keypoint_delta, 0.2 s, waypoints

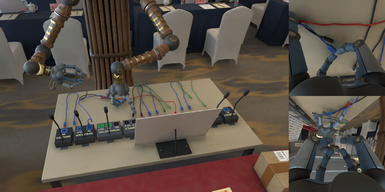R -402 744 1186, 87 43 26, 3 -57 82, 38, tips 0 -29 179, 29 0 179, 0 29 179, -29 0 178. L -161 948 1177, 1 100 -1, 67 0 75, 5, tips 0 12 160, 136 0 166, -1 -13 160, -133 0 168. Base. Camera 965, 0 60 80, 100 0 0

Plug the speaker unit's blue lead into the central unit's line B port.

R500500500500497504499502497t500500500i501500500m500500500r500500500 L490472507512499480518499488t500486488i492500505m500522482r508500505 B500500500
